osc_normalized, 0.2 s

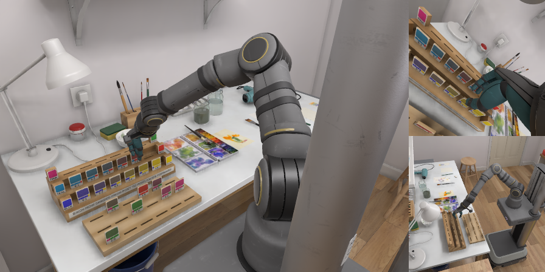R 581 -1 126, 1 0 -100, 100 -7 1, 21, tips 13 23 104, 18 56 106, 3 56 106. Base. Camera -129 366 634, 64 -59 -49, -67 -75 2

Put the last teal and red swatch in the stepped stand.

[-0.183, 0.077, -0.110, 0.010, 0.006, 0.043, 0.48, 0.000, 0.000, 0.000, 0.000, 0.000, 0.000, 0.000, 0.000, 0.000, 0.000, 0.000, 0.000]
